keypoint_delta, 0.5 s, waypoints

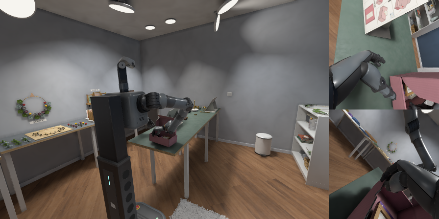R -125 553 1335, -38 89 24, -87 -43 22, 0, tips 13 53 119, 25 61 122, 6 57 127, -13 55 121. L -185 496 1593, 48 36 -80, -48 -65 -59, 92, tips 17 8 123, 28 -100 124, 6 -101 124, -17 -101 121. Base. Camera 649, -1 20 98, 100 4 0

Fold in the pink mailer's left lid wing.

R486522480516497524515498522t509524485i499490497m500482490r500501500 L500500501502504503500496498t500500500i500499500m500500500r500500500 B500500500
